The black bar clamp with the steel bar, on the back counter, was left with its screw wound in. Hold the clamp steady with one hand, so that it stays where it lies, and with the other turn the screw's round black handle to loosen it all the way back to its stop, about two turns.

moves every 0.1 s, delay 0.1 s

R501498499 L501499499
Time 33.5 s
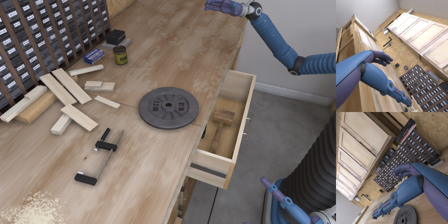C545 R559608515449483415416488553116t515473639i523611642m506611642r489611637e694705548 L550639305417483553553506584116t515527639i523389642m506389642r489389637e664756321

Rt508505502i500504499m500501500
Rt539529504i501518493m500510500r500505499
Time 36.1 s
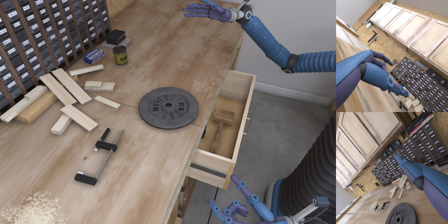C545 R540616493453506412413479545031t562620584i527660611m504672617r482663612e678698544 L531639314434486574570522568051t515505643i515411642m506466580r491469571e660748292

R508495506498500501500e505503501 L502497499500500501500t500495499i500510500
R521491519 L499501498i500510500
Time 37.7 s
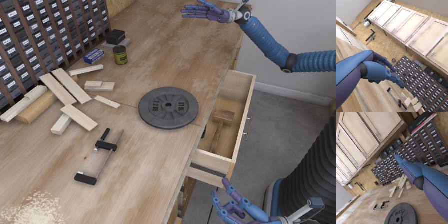C545 R540616493453506412413479545031t562620584i527660611m504672617r482663612e678698544 L531639314434485573570522568022t516487645i515436641m506464576r492468566e657749300

R480505476508499499500 L491489539t499498500i501500500r500501504
R476506471510499499500 L488487547t499496500i500503499m500501499r500499498
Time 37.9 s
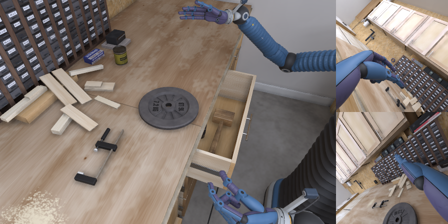C545 R536617488454511412413477543031t562620584i527660611m504672617r482663612e674696543 L528637322434485573570522568022t516487645i515434642m506465578r492469570e652750306

R474506468511499498500 L485486551m501500497r500500496
R474506467511498498500 L482487550499501500500m501500496r500500496
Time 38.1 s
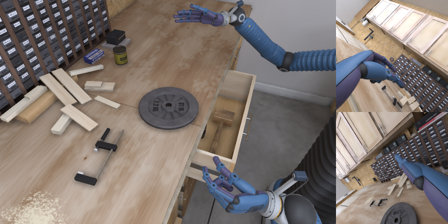C545 R530619481455519413412475540031t562620584i527660611m504672617r482663612e669693541 L525635333434485573570522568020t516486645i515437641m506465577r491468567e646749316

R474507467510498499500e472488484 L479487549t499499500i500497501m500501504r500501503
R474507467510499499500e472489482 L476488547498502499500m500500502e471489523
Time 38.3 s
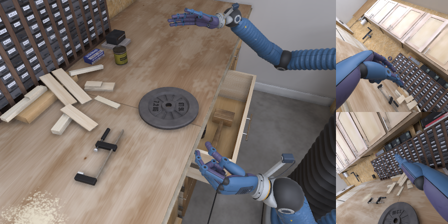C545 R525622474457525414411473537031t562620584i527660611m504672617r482663612e663690538 L520633343434486574571523567020t516485645i515436641m506464577r492469566e640748324

R474507467510499499500e472487482 L472488545498503499500i500497501m500500502r500500504e470486514
R474506466511499499500e473485483 L469489541497503498500m500501502e468484512
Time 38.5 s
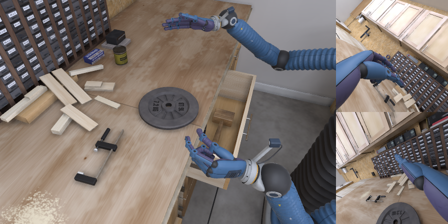C545 R519624468458532415410471534031t562620584i527660611m504672617r482663612e657687534 L514631353436488576572523565021t516485645i515434642m506464577r492469570e634745327

R474506467511499499500e473484482 L465490538496504498500m500501502
R474506467510499499500e473484480 L461491536495506497500
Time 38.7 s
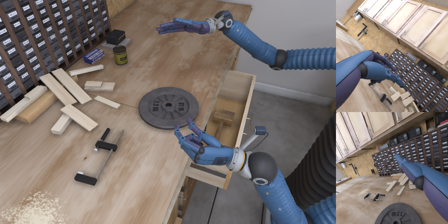C545 R513626461459539418410469531031t562620584i527660611m504672617r482663612e652683531 L507629361438491578574524563022t516485645i515433642m506464578r492469570e627741330

R474506467510499498500e474483479 L456492530493507496500
R474507467510499498500 L453493525491509496500
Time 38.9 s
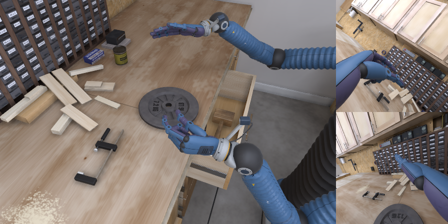C545 R507629454460545420409469527031t562620584i527660611m504672617r482663612e646680527 L498628368441496581578524558022t516485645i515433642m506464578r492469570e619736328

R474506467510499499500 L451495518490511495500
R474507467511499499500 L451496512489512494500
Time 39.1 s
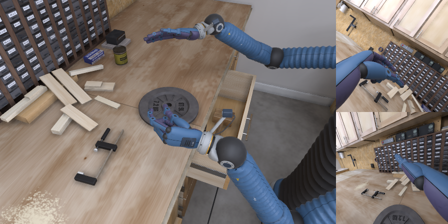C545 R502631447462551423408468524031t562620584i527660611m504672617r482663612e641676522 L487628373448503585583526550022t516485645i515433642m506464578r492469570e610728322

R474506467511499499500 L453496505488513493500
R474505467511499499500e474480470 L457497500487513493500
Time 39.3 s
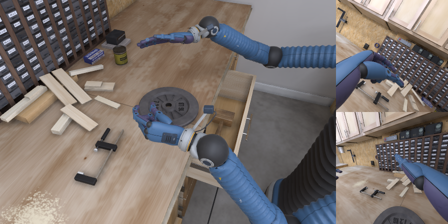C545 R496633440463558427408467520031t562620584i527660611m504672617r482663612e636671517 L477628375456513589588525540022t516485645i515433642m506464578r492469570e601718313

R475506467511499499500 L461499495487513493500
R475506467511499499500 L463500493487513494500
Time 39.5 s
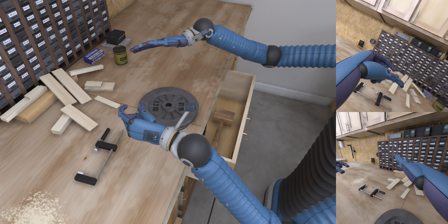C545 R490635433465564432407466517031t562620584i527660611m504672617r482663612e631667511 L469629374466523591593524529022t516485645i515433642m506464578r492469570e594708306

R474505467512499499500 L466499490488513494500
R474505467512499499500 L468499489488513493500
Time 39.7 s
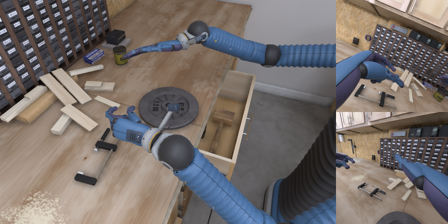C545 R484637426466570437407466513031t562620584i527660611m504672617r482663612e626661505 L462630373476532591596522518022t516485645i515433642m506464578r492469570e588698302

R474505467513499499500 L471500488487513493500
R474505466514499498500 L472500487487513494500
